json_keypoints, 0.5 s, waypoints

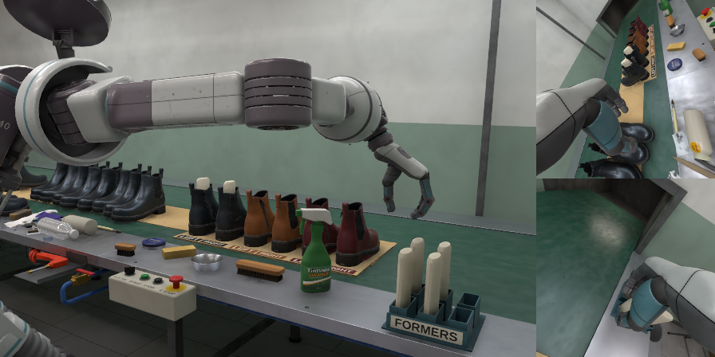R 696 -662 985, 6 10 -99, 21 -97 -9, 44, tips 21 26 153, 30 90 155, 6 90 155. L 444 538 1062, 20 17 -96, -67 74 -1, 60, tips 21 -17 153, 30 -98 155, 6 -98 154. Base. Camera -403 -1236 1253, 71 68 -16, 69 -72 1
{"right": {"points": [688.8, -674.6, 1103.8, 688.9, -631.3, 987.3, 702.6, -693.5, 981.8], "thumb": [21.4, 25.8, 153.1], "index": [29.7, 90.1, 154.8], "middle": [6.2, 90.1, 154.5]}, "left": {"points": [419.4, 518.2, 1177.2, 416.9, 568.2, 1061.0, 470.8, 508.8, 1062.0], "thumb": [21.4, -17.5, 153.1], "index": [29.6, -98.0, 154.8], "middle": [5.8, -98.4, 154.3]}, "base": [0.0, 0.0, 0.000]}

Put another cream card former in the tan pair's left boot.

{"right": {"points": [641.6, -802.1, 1079.9, 642.1, -759.9, 963.1, 655.8, -821.9, 958.2], "thumb": [21.5, 26.8, 153.1], "index": [30.2, 89.7, 154.8], "middle": [6.3, 89.5, 154.5]}, "left": {"points": [419.5, 518.3, 1177.0, 416.9, 568.3, 1060.8, 470.7, 509.0, 1061.7], "thumb": [21.3, -17.3, 153.2], "index": [29.5, -97.7, 154.9], "middle": [5.9, -98.4, 154.0]}, "base": [0.1, -0.1, 0.000]}
